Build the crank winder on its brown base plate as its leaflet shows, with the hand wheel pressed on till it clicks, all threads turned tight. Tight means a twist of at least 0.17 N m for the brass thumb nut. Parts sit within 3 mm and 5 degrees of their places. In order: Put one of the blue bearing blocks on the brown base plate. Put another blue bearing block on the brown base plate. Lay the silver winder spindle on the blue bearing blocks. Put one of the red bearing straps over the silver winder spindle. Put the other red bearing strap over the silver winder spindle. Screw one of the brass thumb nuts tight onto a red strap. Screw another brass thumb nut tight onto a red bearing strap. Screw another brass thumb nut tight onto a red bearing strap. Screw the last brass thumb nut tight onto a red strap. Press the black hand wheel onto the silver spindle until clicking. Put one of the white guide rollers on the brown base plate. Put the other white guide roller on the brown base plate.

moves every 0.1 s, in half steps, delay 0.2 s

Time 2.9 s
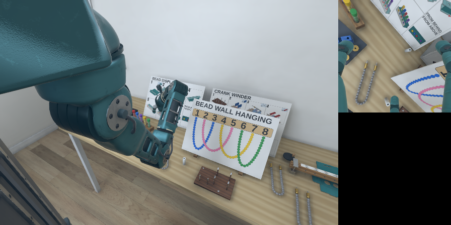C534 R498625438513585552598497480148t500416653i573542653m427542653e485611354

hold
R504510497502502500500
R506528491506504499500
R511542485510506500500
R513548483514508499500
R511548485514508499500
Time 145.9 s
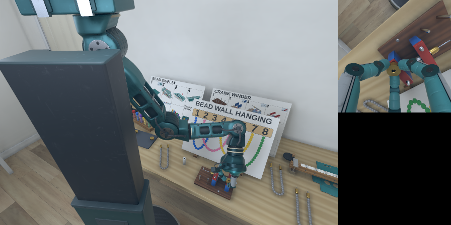C534 R560663360500600501523499597019t500481652i514508652m483510653e496602380

R500498496499470502500t500499500
R499500497500420500500t500498500i501500500m498501500
R498500499500392500500t500498499i500500499m498501500
R498498499500386500500t500496500i501501499m497502500
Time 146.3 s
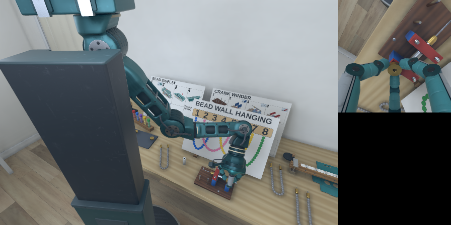C534 R560663360500600500538500593023t500480653i516509653m482510653e501599379

R500498500498384499500t500497500i502501499
R500500500498384499500t500501500i500500499m501499500
R497502501500386500500t500506500i496498500m505497500
R498500499501390498500
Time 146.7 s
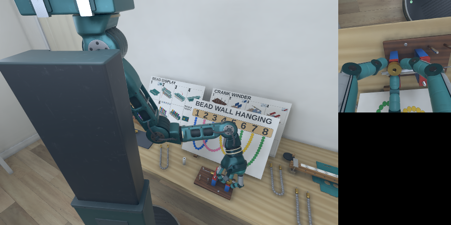C534 R560662360499600500459500591028t500477653i518510653m480512653e487606379

R499500497501420498500t500506500m506497499
R498500499501470498500t500503499i498499499m503498498
R500500500500526500500t500505497i494497496m508495496
R499502502500572500500t500508495i490494494m512493493
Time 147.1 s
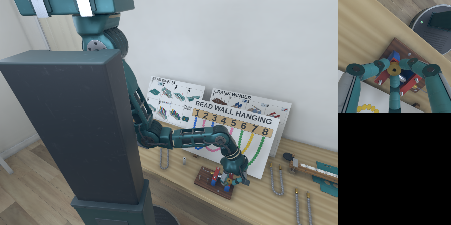C534 R560663359500600500408500540022t500481653i516509653m483510654e479609377

R499500502500602500500t500510495i489494494m513493493
R500500500500614500500
R500498500500616500500m512493494
R500498500499616502500
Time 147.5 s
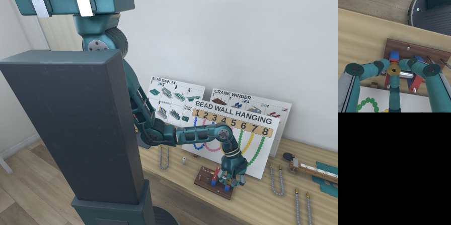C534 R560663360500600500432500573020t500481652i515508652m484509652e482608379

R501498498499616502500
R501498498499616502500
R501498498499594502500
R499498497499550502500
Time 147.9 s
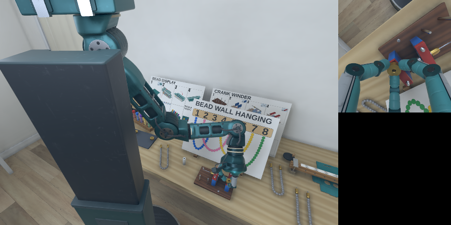C534 R560663360500600500520500598020t500482652i515508652m484510653e495602380

hold
hold
R498498499500500500500
hold
